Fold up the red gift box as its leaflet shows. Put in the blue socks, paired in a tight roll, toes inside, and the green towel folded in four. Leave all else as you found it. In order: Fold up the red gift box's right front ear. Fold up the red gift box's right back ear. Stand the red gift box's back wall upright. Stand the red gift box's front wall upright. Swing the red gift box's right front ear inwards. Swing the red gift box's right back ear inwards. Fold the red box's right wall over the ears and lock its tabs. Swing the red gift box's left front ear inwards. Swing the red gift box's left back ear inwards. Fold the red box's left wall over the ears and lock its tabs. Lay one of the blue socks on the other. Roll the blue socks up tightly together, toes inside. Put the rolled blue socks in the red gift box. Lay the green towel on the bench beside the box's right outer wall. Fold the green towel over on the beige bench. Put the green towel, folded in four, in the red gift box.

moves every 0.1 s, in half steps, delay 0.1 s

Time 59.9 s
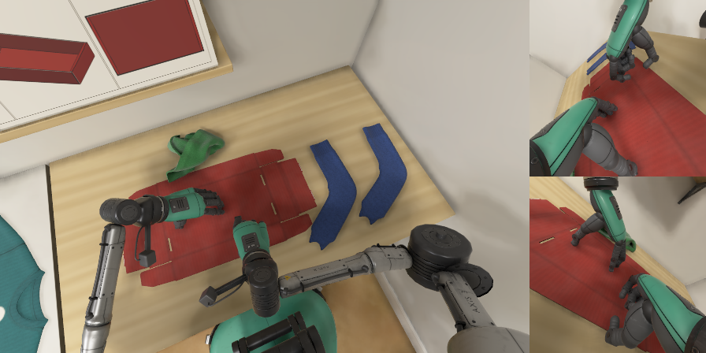C567 R485663272497600509469491595021t517522606i517572608m506544574r490540566l479539559e579623260 L453665288502600503408503461096t516509623i521394624m504395626r487393622l472396602e424630198

hold
hold
Lm500501502
hold
hold
hold
Lm501501502
Lm501500502
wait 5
Lm501499502
hold
hold
hold
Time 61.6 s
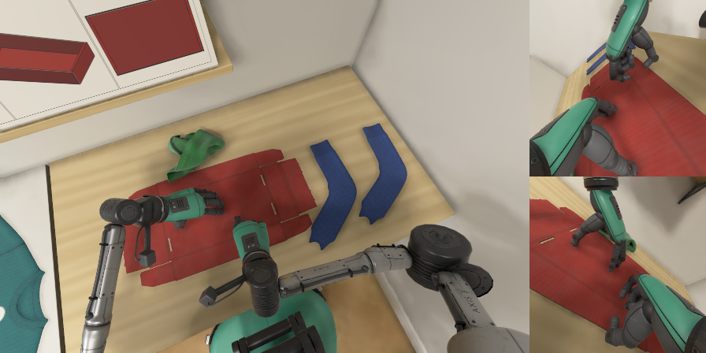C567 R485663272497600509469491595021t517522606i517572608m506544574r490540566l479539559e579623260 L453665287502600503408503461096t516509623i521394624m504394626r487393622l472396602e424630198

hold
Lm501499501
hold
Lm501498501
hold
hold
Lm500498501
hold
hold
hold
Lm501498500
hold
hold
Lm501497501
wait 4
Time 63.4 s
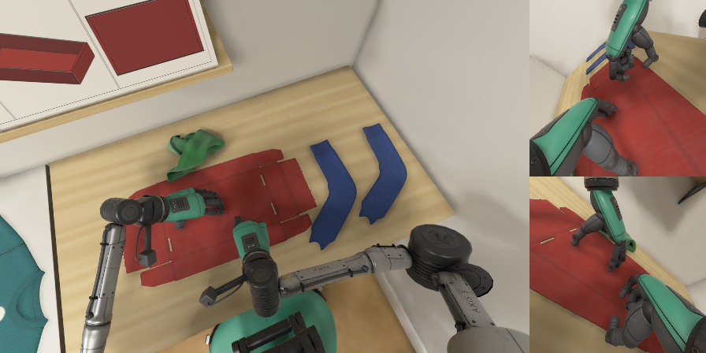C567 R485663272497600509469491595021t517522606i517572608m506544574r490540566l479539559e579623260 L453665287501600503408502461096t515509623i521394624m504394625r487393622l472396602e424630199

Lm500497502
hold
hold
Lt502500500
hold
hold
Lm501497501
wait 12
Lm500496500
hold
hold
hold
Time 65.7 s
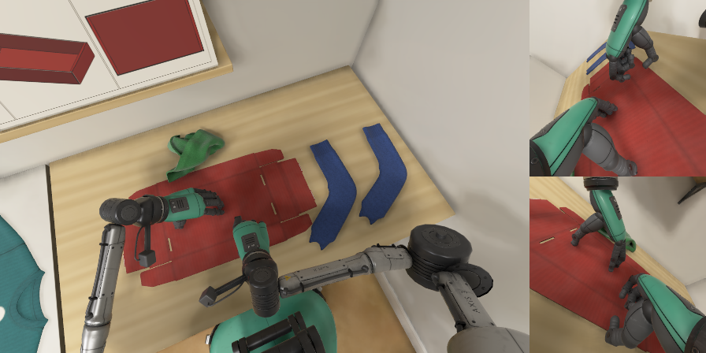C567 R485663272497600509469491595021t517522606i517572608m506544574r490540566l479539559e579623260 L453665287501600503408502461096t515508623i521394624m504394625r487393622l472396602e424630198

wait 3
R505498507498492499500 L500534494m500497501
R515494510498484499500
R525490514500474500500e553464509 L500532494
R531488514500468500500 L500530497
